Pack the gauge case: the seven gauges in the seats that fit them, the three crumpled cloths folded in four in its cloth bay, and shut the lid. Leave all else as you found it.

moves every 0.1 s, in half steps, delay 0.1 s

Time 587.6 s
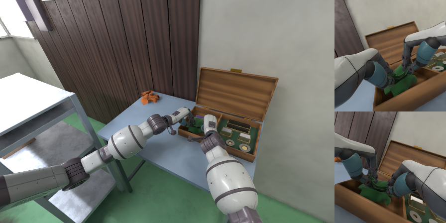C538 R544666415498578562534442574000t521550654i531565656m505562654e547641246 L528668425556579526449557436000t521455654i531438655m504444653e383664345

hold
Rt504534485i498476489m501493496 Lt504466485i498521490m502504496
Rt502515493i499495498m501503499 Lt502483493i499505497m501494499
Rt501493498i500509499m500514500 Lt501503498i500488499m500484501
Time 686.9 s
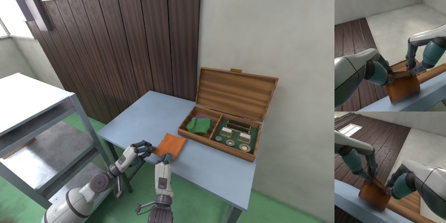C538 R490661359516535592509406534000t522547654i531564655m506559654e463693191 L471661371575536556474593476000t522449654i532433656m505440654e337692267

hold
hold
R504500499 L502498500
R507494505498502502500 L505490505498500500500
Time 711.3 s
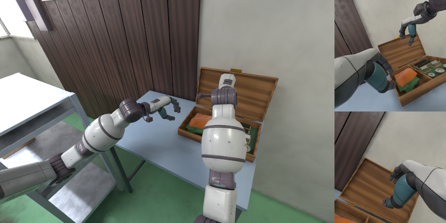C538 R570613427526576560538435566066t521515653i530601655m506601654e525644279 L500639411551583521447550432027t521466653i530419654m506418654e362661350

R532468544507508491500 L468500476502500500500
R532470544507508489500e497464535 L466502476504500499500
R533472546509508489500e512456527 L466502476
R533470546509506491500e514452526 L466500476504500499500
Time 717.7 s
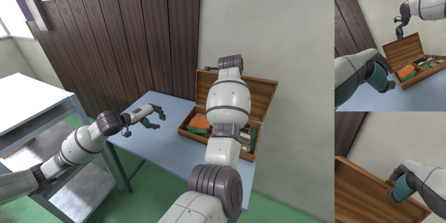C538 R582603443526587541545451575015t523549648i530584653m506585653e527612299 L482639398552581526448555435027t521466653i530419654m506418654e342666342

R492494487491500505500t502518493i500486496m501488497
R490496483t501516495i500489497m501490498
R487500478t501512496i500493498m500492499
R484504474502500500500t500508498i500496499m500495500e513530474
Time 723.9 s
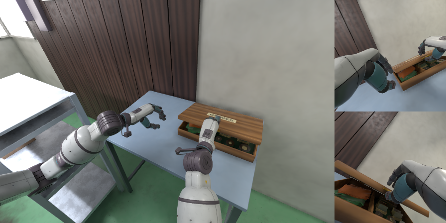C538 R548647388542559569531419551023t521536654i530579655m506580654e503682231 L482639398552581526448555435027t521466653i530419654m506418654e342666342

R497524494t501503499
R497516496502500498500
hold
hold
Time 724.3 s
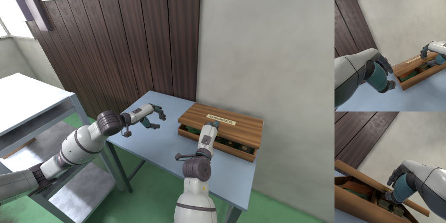C538 R547651387543557570530418549022t522536653i530579655m506580654e500684230 L482639398552581526448555435027t521466653i530419654m506418654e342666342

hold
R500502500
R498506498502500500500t500503500
R497510496
R497510496502500500500
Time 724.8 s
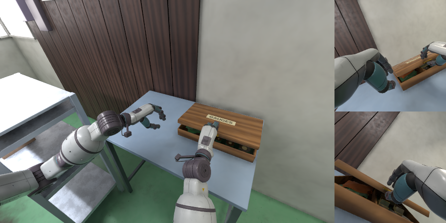C538 R547652387543557570529418548022t522536653i530579655m506580654e499684230 L482639398552581526448555435027t521466653i530419654m506418654e342666342

R500510498t501504499
R500512498502500498500
R498512498504500497500
R498512498
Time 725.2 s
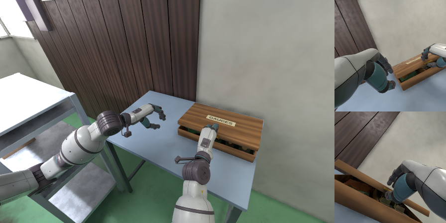C538 R547655386543555571528417547021t522537653i530579655m506580654e495686229 L482639398552581526448555435027t521466653i530419654m506418654e342666342

R498512498
R500510498502500500500
R500512498t500502500
R498512498502502498500
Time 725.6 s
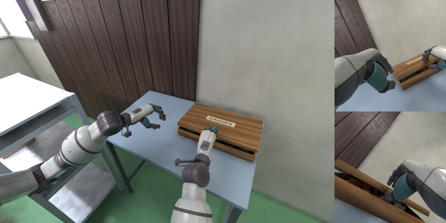C538 R547657386543554572528416546021t522538653i530579655m506580654e492687228 L483639398552581526448555435027t521466653i530419654m506418654e342666342

R498512498502502498500
R498512498502500498500
R500510500
R500510500502500500500
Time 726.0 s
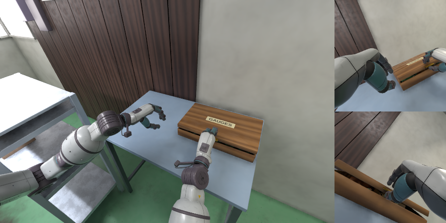C538 R546660386544552573527415545022t521537654i530579655m506580654e489688228 L482639398552581526448555435027t521466653i530419654m506418654e342666342

R500508498504500499500t500503499
R500508498
R500508500
R500508500t500502499e494502499
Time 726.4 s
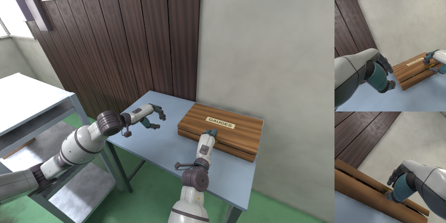C538 R546661386545551574527414544022t521537653i530579655m506580654e485689228 L482639398552581526448555435027t521466653i530419654m506418654e342666342

R500508500502500498500e492502499
R500508500
R500506500
R500504500
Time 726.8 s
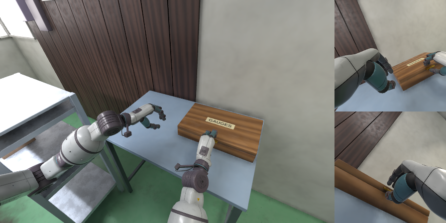C538 R546663386545550574526413543022t521537653i530579655m506580654e484689228 L482639398552581526448555435027t521466653i530419654m506418654e342666342

R500506500
R500506500
Rt500499500
Rt500498501
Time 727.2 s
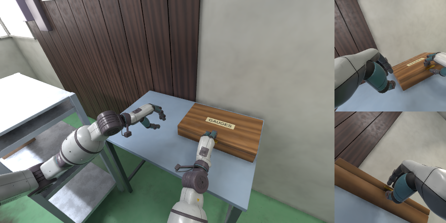C538 R546664386545550574526413543020t522538652i530579655m506580654e483690228 L482639398552581526448555435027t521466653i530419654m506418654e342666342

L500500500
hold
R498500498t500498500i500502500m500502500 Lt500503500i500497500m500497500
R495498493t500494500i500506500m500506500 Lt500506500i500493500m500494500
R490498485t500491500i500509500m500509500 L500498498t500509500i500491500m500491500
R485494476498500502500t500489500i500511500m500511500 L501496496500498500500t500511500i500489500m500490500
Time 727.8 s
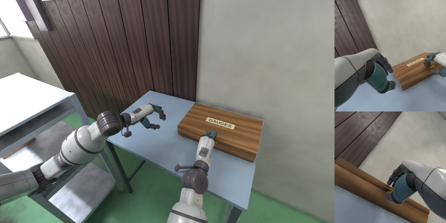C538 R546664385545550574526413543026t521535653i530581655m506582654e483690228 L482639398552581526448555435032t521468653i530416654m506415654e342666342

R481492468t500489500i500511500m500511500 L501496496t500511500i500489500m500489500
R483488466496500503500t500489500i500511500m500511500 L501496496502498502500t500511500i500489500m500489500
R485484468496500503500t500489500i500511500m500511500 L499496496502498502500t500511500i500489500m500489500
R490476471494500503500t500488500i500511500m500511500 L501496496t500512500i500489500m500489500
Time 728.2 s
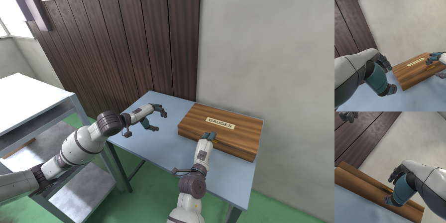C538 R542662378544552573527415544057t521520653i530597655m506597655e485690220 L483638397552581528448555434062t521483653i530401654m506400655e344666342

R494474471493500505500t500488500i500511500m500511500 L502498498500496500500t500512500i500489500m500489500
R496468472493500505500t500488500i500511500m500511500 L502496498t500512500i500489500m500489500
R496468472493500505500t500489500i500511500m500511500 L501496496t500511500i500489500m500489500
R496468474491500505500t500489500i500511500m500511500 L501496496502498502500t500511500i500489500m500489500
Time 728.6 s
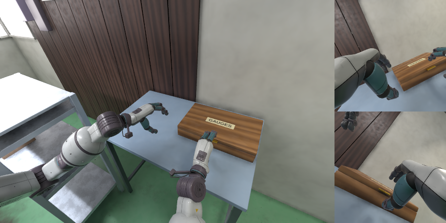C538 R541656372543557570530418548086t521505654i530611655m506611655e493688214 L483637397551581529450555434091t521498653i530386655m506386655e345667342

R494468475491500505500t500489500i500511500m500511500e554480478 L501498496t501511500i499494501m500489500
R496468474490500503500t500489499i500510500m500511500e552478481 L501496496502498500500t501510499i499494500m500489500
R498468472492500503500t501490498m500510500 L501496496500498500500t501507499i500493499
R500466474491500505500i500505499 L501496496500498500500
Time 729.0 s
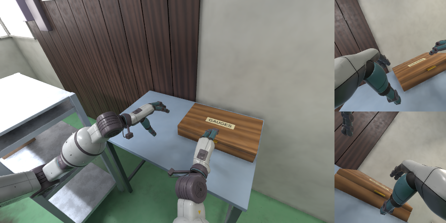C538 R540650367541562567532422553115t521491653i530626655m506625655e503684211 L483637396550581530450556434117t522511653i529375655m506372655e346667341

R501466476491498507500 L501496496500498502500
R503462479489498508500t500499500 L500496498502496502500
R505464479489500506500 L502496498
R505462481489500506500 L501498496
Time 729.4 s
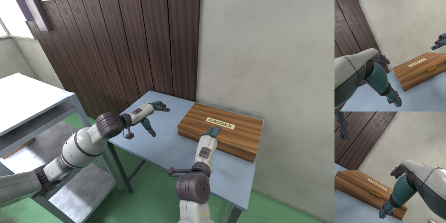C538 R540644362538567563535426558119t522486652i530629654m506630655e510680210 L483636395549581532451556433119t522514652i530371654m506370655e347668341

R505466481489500508500 L499496496500498500500
R506470485491500505500
R505478489494500503500 L502498498
R501488494496500503500
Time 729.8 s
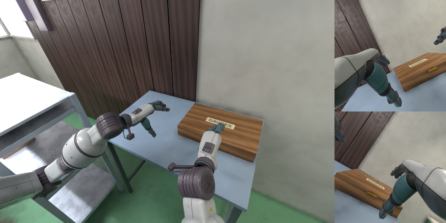C538 R541637358535574558538432563119t521486652i530629654m506630655e518675211 L483635395549581533452556432119t522514652i530371654m506370655e348668340

R500496498
hold
hold
hold
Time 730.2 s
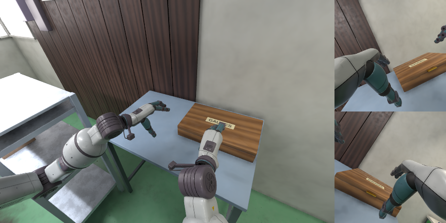C538 R541636357535575557539433564119t521486652i530629654m506630655e519675212 L483635394549581533452556432119t522514652i530371654m506370655e348668340

hold
hold
hold
hold
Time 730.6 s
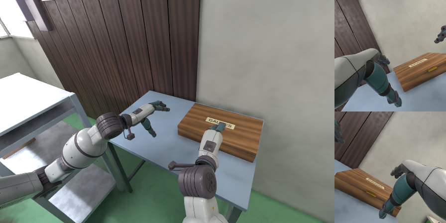C538 R541636357535575557539433564119t521486652i530629654m506630655e519675212 L483635394549581533452556432119t522514652i530371654m506370655e348668340

hold
hold
